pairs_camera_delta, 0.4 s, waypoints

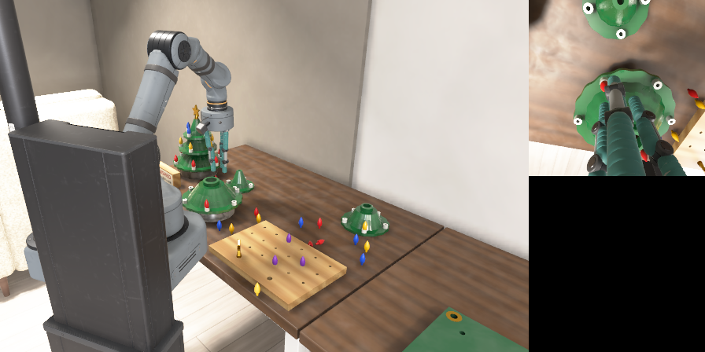R -147 -32 1387, 0 91 42, 97 -10 22, 29. Base. Camera 664, 1 -91 -41

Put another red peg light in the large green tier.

position x=+69 y=+34 z=-58 rotation rx=-0.4 ry=-14.0 rz=-5.5 | base forward=+0 left=+0 turn_left=+0.0
